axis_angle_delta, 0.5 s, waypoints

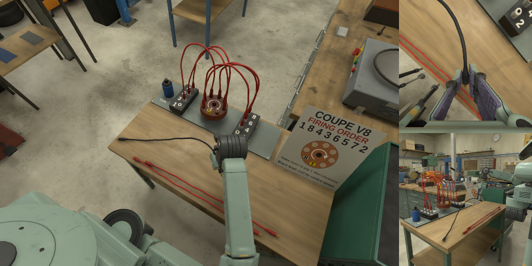R 584 -131 151, 13 13 -98, 73 -68 1, 14. Base. Camera 320 -214 851, 42 27 -86, 53 -85 -1

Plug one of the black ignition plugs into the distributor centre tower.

position: 6.8 7.4 3.4; rotation: 0.46 -0.61 -0.65 35.1; gripper: 0.0
